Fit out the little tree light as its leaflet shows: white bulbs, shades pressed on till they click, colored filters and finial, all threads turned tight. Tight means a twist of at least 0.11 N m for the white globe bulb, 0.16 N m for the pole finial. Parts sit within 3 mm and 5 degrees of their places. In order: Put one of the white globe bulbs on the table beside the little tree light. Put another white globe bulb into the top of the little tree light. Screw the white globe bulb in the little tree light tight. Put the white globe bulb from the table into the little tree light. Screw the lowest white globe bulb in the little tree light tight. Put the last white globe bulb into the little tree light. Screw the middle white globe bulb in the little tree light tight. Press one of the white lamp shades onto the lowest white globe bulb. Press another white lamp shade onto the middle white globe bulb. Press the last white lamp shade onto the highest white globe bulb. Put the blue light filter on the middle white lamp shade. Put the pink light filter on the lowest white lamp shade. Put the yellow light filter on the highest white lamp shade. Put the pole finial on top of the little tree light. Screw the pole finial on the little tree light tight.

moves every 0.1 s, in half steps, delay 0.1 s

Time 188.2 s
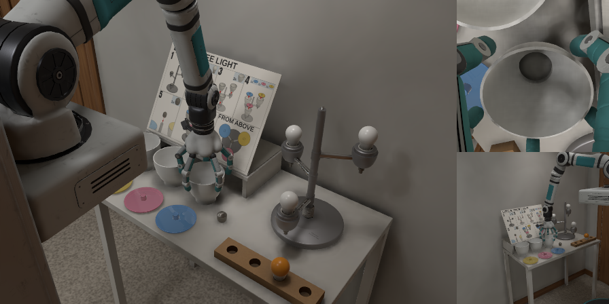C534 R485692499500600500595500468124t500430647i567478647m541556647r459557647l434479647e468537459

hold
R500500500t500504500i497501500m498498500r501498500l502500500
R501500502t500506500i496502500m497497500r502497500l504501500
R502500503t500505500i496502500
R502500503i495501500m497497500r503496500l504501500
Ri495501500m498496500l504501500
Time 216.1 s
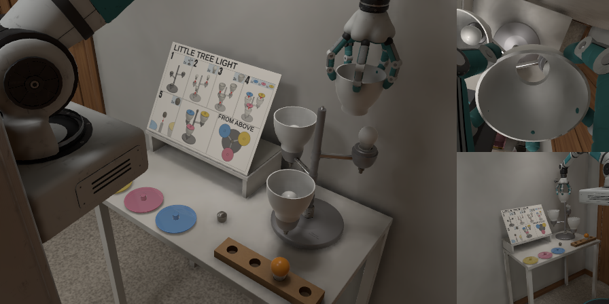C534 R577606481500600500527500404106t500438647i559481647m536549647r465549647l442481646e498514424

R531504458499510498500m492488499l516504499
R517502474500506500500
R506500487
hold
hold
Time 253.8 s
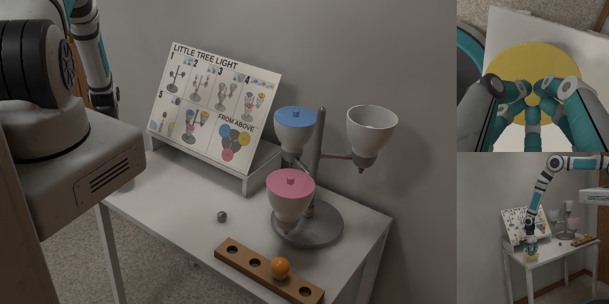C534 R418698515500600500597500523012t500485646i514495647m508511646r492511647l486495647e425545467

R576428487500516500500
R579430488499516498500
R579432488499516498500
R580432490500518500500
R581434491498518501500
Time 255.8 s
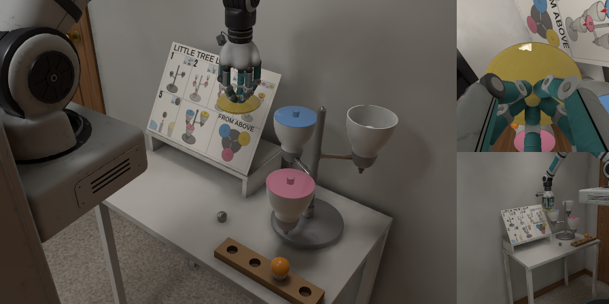C534 R511630503499600500590501457012t500485646i514496646m508511646r492510646l487495646e470501436

R592452478500518500500
R592454475500516500500
R593456472500516500500
R591460469499516498500
R591464464499516498500
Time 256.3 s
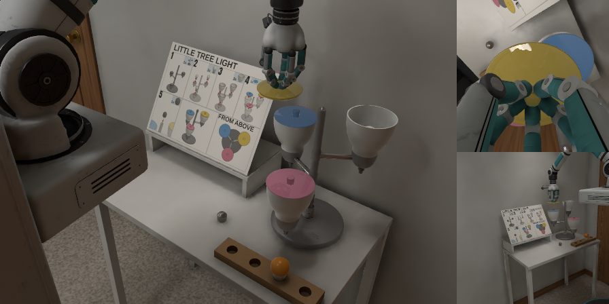C534 R536617497499600500582501443012t500485646i514496646m508511646r492510646l487495646e479502430

R589470458502518499500
R589474454502518499500
R588480448500516500500m493491494l512504493
R583488444499516498500
R569494445499516498500
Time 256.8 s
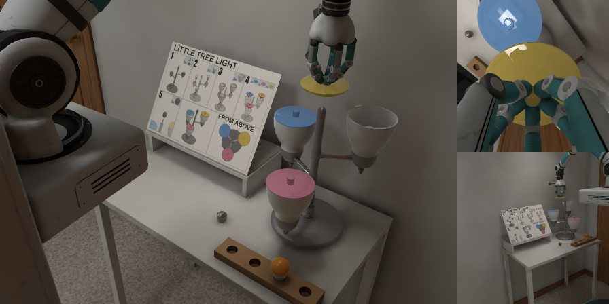C534 R562609485500600500572501430012t500485646i514496646m508511646r492510646l487495646e490506425

R556498450500512500500
R538500463500508500500
R521500476499506498500
R507498489
hold
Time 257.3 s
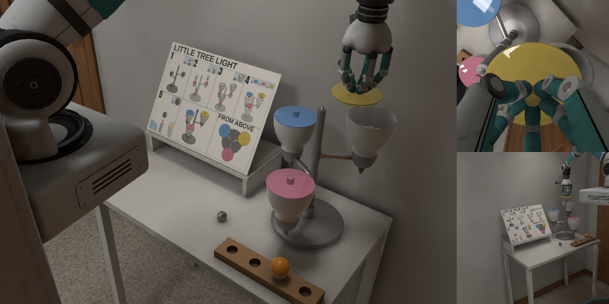C534 R576609474500600500564500423012t500485646i514496646m508511646r492511647l487495646e496510420

hold
R499498498
R499498498
R497498499
hold
hold
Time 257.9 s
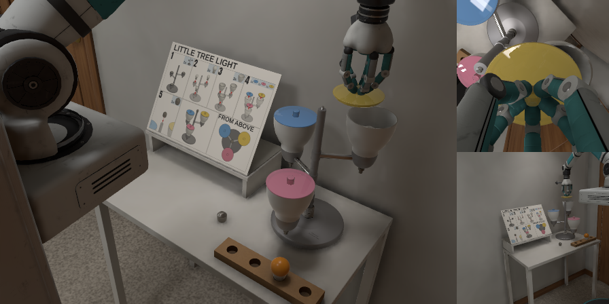C534 R576609473500600500564500423012t500485646i514496646m508511646r492511647l487495646e496510420

hold
R509504495503502498500
R520512490504504495500
R532522488505504492500
R541528487506504490500
R532528488505504492500
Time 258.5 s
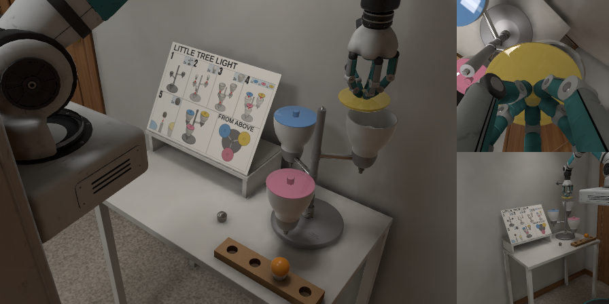C534 R580612472504600502562499422012t500485646i514496646m508511646r492511647l487495646e498512420

R516524492504502495500
R502520496i489503493m494491494r507490493l513503492
R498512497
R495508496
R493508497
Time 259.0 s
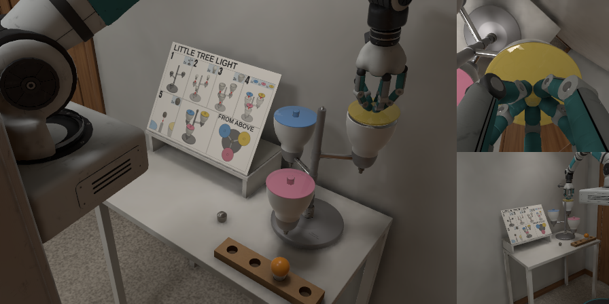C534 R585619471507600505561499421012t500485646i514495646m508511646r492510646l487495646e501515419

R496508498498500504500
R500506500493500509500
R503506501493500511500
R503506501495500508500
R500502500498502504500
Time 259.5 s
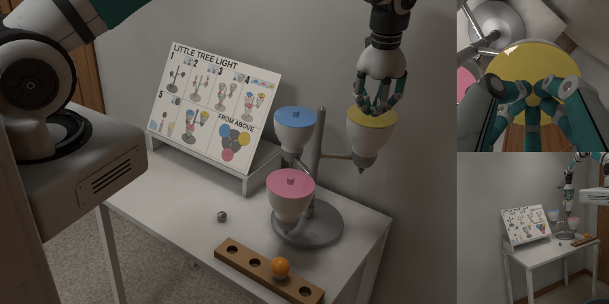C534 R585621470503600502561499421012t500485646i514495646m508511646r492510646l487495646e503520421

hold
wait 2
Rt500504498i494502497m496496497r503495497l506501497
Rt500499500i499500500m500499500r500499500l501500500
R499496498i501500500m500501500r500501500l499500500
Rt500499500m501501500r500501500
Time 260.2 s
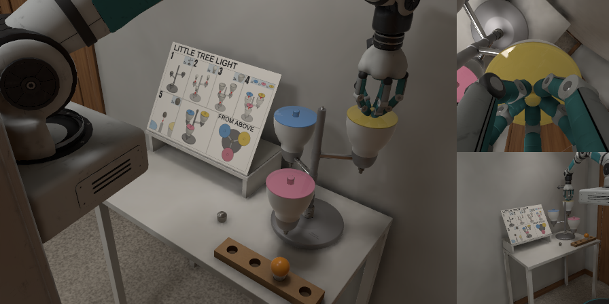C534 R585622471500600500560500420014t500484646i515495646m509512647r492511647l486495647e504522421

Ri501500499r500501499l499500499
Rt500499499m501501499r499501499
Rt500495500i505498500m503504500r497504500l495498500
Rt500491500i508497500m506508500r493509500l491497500
Rt500490501i510497501m506509501r493510501l489497501
Rm505507500
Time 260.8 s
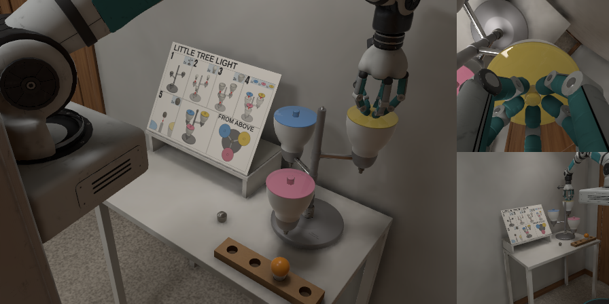C534 R585622471500600500560500420020t500480646i518494646m511514646r490514646l483494646e504522421

Rr497504500
hold
hold
hold
R496492498
R496486498500498500500
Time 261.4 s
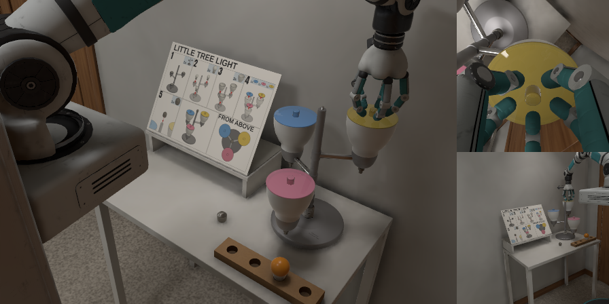C534 R585622471500600500560500420040t500472647i527491647m516522646r484522646l474492647e504522421

R490476494502494496500
R478466487505488492500
R463462480508480486500
R450470474509472480500
R440476473510466478500
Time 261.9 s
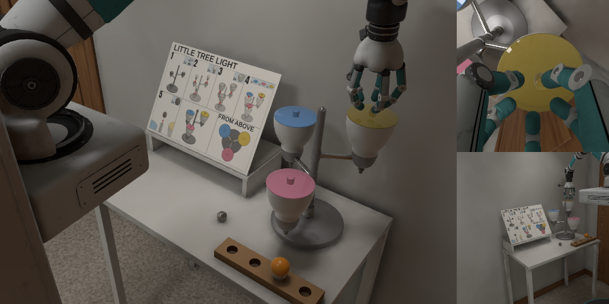C534 R581616469506600504567499426040t500472647i527491647m517522646r484523646l474492647e498510418

R432488473510462473500
R424500473508460470500
R417510475507456468500
R409524477506450464500
R402538480502444461500
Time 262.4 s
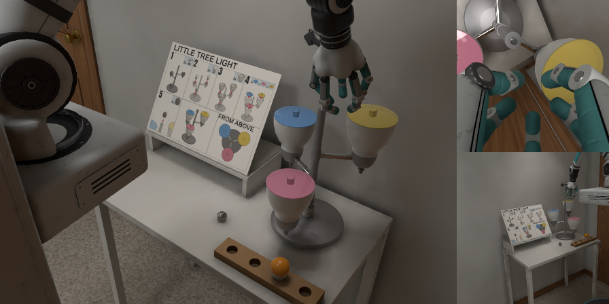C534 R565613463526595517586485451040t500472647i527491647m517522646r484523646l473492647e479489408

R402548484496444463500
R408556487493444465500
R411564495487444470500
R416568499483444475500
R421572501480442479500
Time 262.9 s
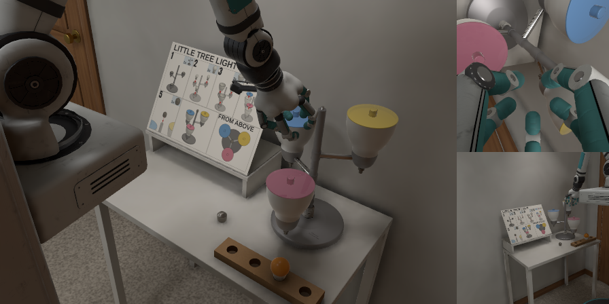C534 R537628460544583535587451506040t500472647i527491647m517522646r484523646l473492647e472485409

R425576503477442481500
R430578507477444481500
R432580508479442480500
R436584510479442480500
R439586511479442480500
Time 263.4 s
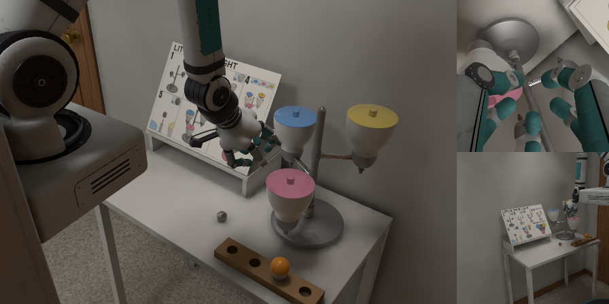C534 R516649462540582540557443559040t500472647i527491647m517522646r484523646l473492647e479497424

R443588513480442479500
R448590515482442478500
R451592515482442478500
R455588515482444478500
R463580515485452479500
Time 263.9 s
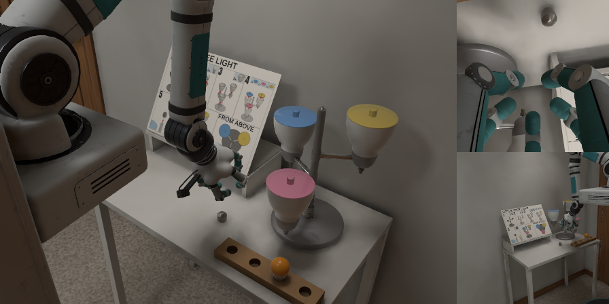C534 R502672466534583544509450586040t500472647i527491647m517522646r484523646l473492647e484521443

R470566513490460483500
R481544507493472488500
R490524503496484493500
R496510500
R499502498500498500500
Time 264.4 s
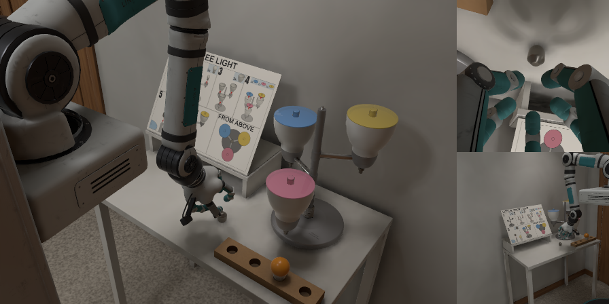C534 R494691470530583547468463587040t500472647i527491647m517522646r484523646l473492647e482538452

hold
hold
R502500499495500503500
R504504502490500506500
R507508508484500512500
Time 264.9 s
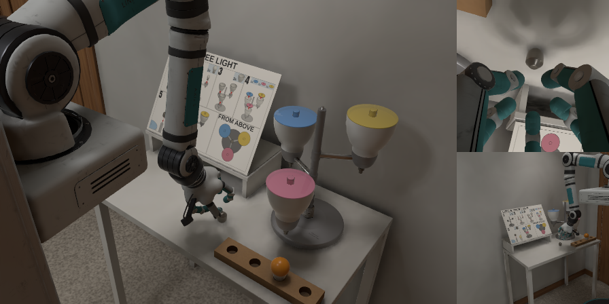C534 R494692471528585544467465588040t500472647i527491647m517522646r484523646l473492647e482538452

R510514513477500516500
R511518514469500518500
R510522517464502522500
R511522519462502523500
R512524516464500522500
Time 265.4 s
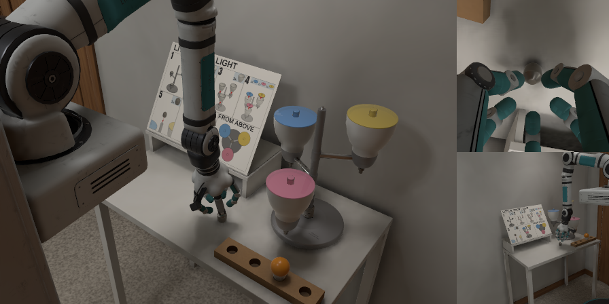C534 R496697474515596523472482594040t500472647i527491647m517522646r484523646l473492647e482535452

R509528511474500518500
R506532506479500512500
R504532502488500507500
R503530501495500503500
R501522497
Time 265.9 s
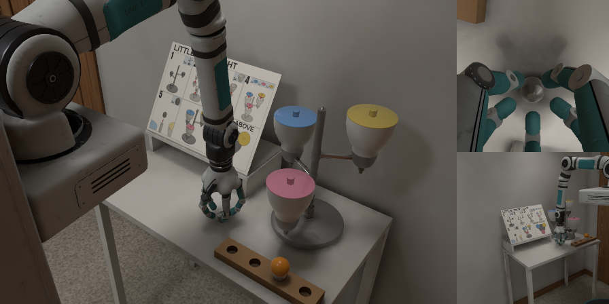C534 R498706477500600500473500596040t500472647i527491647m517522646r484523646l473492647e483544453

R499512498
R499504498
R502500499
hold
hold
Rt500502500i498501500m499499500r501499500l503501500
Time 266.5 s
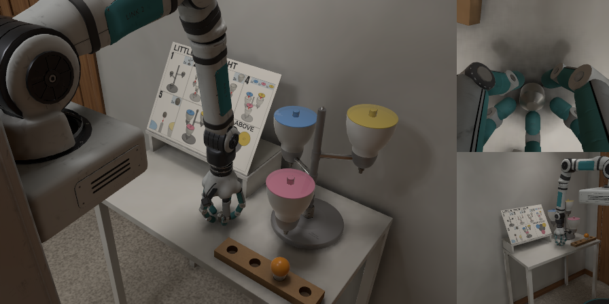C534 R498709477500600499473501596040t500472647i527491647m517522646r484523646l473492647e483548454

R501500497t500505500i495502500m497497500r503496500l506502500
hold
R499502498t500505500i495501500m497496500r503496500l506502499
Rt500505500i494501500m497496500r503496500l506502499
R502500499t500505500i495501500m498496500r503496500l506502500
R502500499t500505500i494502500m497496500r503496500
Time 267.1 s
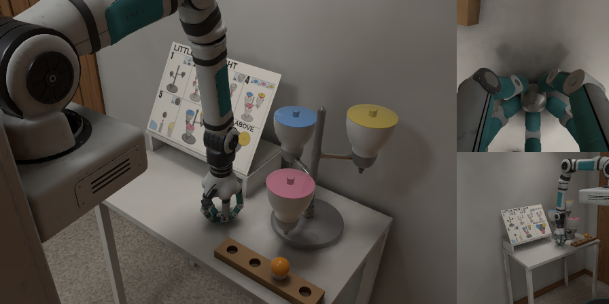C534 R498710477500600500473500596027t500479647i520493647m513518647r487518647l481494647e483549454

Rt500503500i499501499m500499500r500499500l500500499
R501494497t500503498i493502496m497496497r503496497l505502496
R501484497500498500500t500506496i489504494m494492495r506492495l510503494
R506466499500492500500t500508495i486504492m492489493r508489493l514504493
R512446497500484500500l513504494
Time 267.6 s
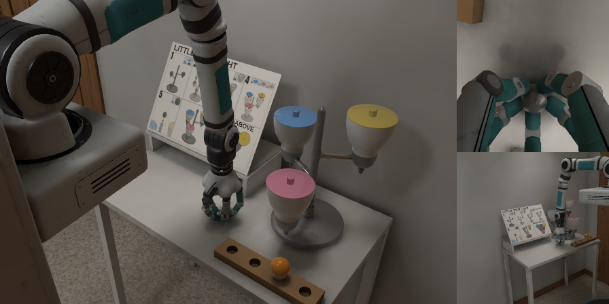C534 R498707477500600499472501596024t500481646i519494647m512517646r488516646l483495646e483547454

R521428497501474502500t500505498i490503495m495493496r505493496l508503496
R530414496501466502500i491503496r505494496
R537406496500462500500i490503496m494493496r506493496l509503496
R538404498500458500500i490503495
R540406497500456500500t500506497i488503494m493492495r506492495l510503495
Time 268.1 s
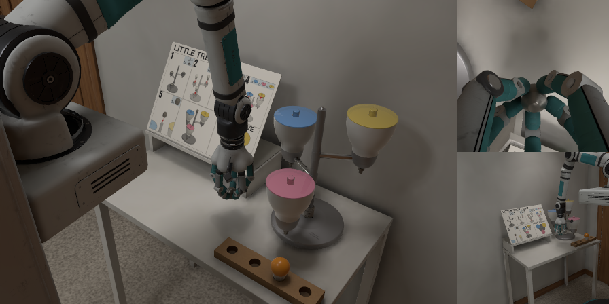C534 R506685476500600500445500583023t500481646i519494647m512517646r488516646l483495647e484529448

R542406496498456501500t500507496i487504493m493491494r507491494l512504494
R543406498498454501500t500508496m492490494r508491494l512504493
R543406498500454500500
R545406497499456498500
R547406497499456498500
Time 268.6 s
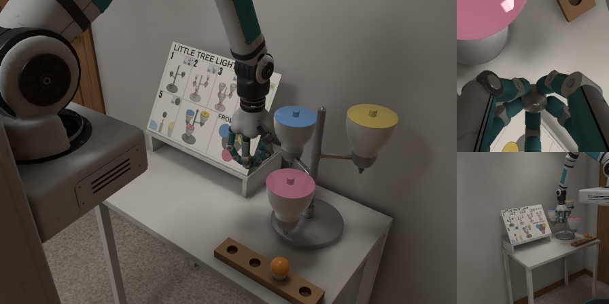C534 R517659476500600500415500552023t500482646i519494647m512517646r489516646l483495646e483511436

R547406497500456500500
R547408497500456500500
R550410498500456500500
R552410497498456501500
R555412498498456501500
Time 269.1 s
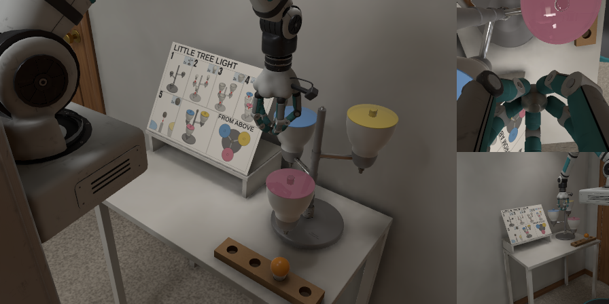C534 R531634475500600500401500512023t500482646i519494647m512517646r489516646l483495646e480499425

R556416497500456500500
R563422497500456500500
R568430497500458500500
R563448497500464500500
R556464497500470500500
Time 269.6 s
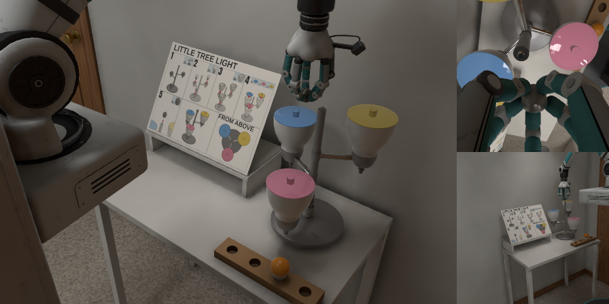C534 R548613475500600500404500471023t500482646i519494647m512517646r489516646l483495646e482496419

R542482496500478500500
R527492498500488500500t500506497i489502494m493492495r507492495l510503495
R512496497t500504498i490502495m494493496r505494496l508502496
R503498498501498497500
R499498498
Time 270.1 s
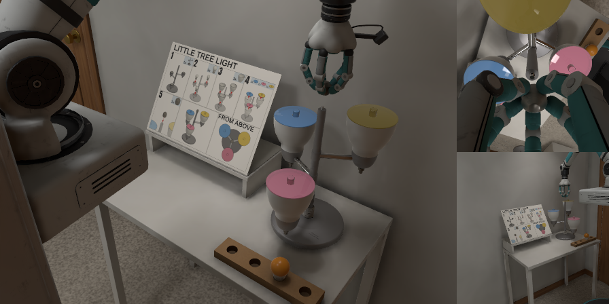C534 R557609474500600500409500458023t500481646i519494647m512517646r488516646l483495646e486499419

Rm494494496r506494496l508503496
hold
R499504498
R499512498
R499522498
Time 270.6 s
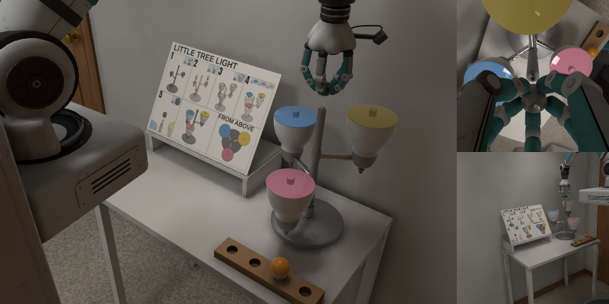C534 R557610475501600500410501457023t500481646i519494647m512517646r488516646l483495646e486499419

R499526498
R499526498
R499524498
R498518497
R499512498
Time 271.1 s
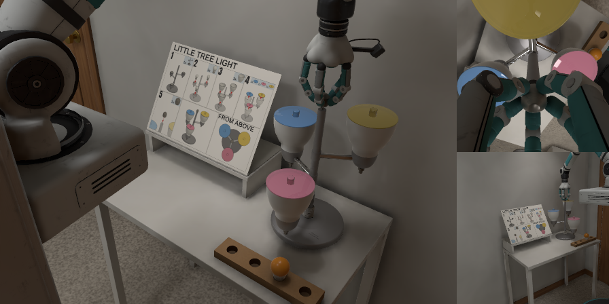C534 R557617475500600500410500457023t500481646i519494647m512517646r488516646l483495646e488501421

R499508498
R498504497500504500500
R498502497501520502500
R498502497501540502500t500507496i489503494m493492495r507493495l510503494
R498502497500568500500t500508496i488504494r507492495l512503494
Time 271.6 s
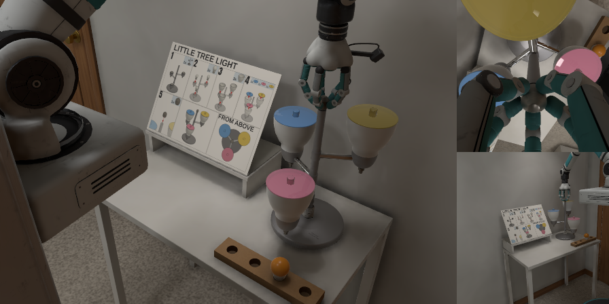C534 R557619475500600500406500467023t500481646i519493647m512516646r488516646l482495646e488502421

R498502497498590501500i487504494m492491494r508491494
R498502497498598501500
R498502497500602500500
R496502498500602500500
R496502498500602500500
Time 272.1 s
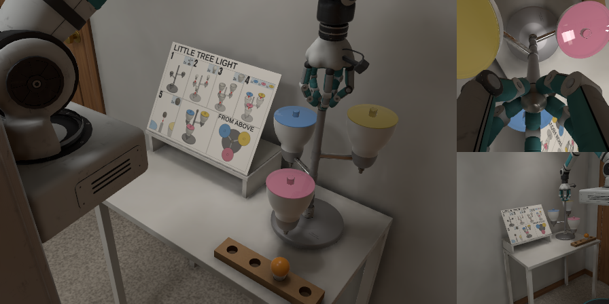C534 R557619475500600500414500551023t500481646i518493647m512516646r489516646l483495646e489502421

R496502498500602500500
R496502498500600500500
R497502499501600502500
R497502499501602502500
R497502499500602500500
